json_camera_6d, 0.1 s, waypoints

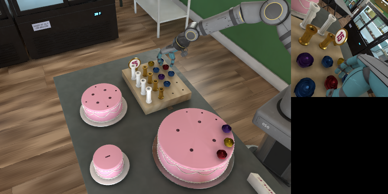R 99 -159 1203, 2 71 71, -92 -26 28, 36, tips 13 15 105, 20 63 105, 5 63 106. Base. Camera 1571, -2 -71 -70
{"arm": {"position": [0.099, -0.159, 1.203], "rotation": [-0.383, 0.656, -0.650, -0.924, -0.260, 0.281], "gripper": 0.036, "thumb": [0.013, 0.015, 0.105], "index": [0.020, 0.063, 0.105], "middle": [0.005, 0.063, 0.106]}, "base": [0.000, 0.000, 0.000]}

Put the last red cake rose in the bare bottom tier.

{"arm": {"position": [0.099, -0.149, 1.212], "rotation": [-0.376, 0.658, -0.652, -0.926, -0.256, 0.276], "gripper": 0.026, "thumb": [0.013, 0.020, 0.105], "index": [0.020, 0.058, 0.105], "middle": [0.005, 0.057, 0.106]}, "base": [0.000, 0.000, 0.000]}
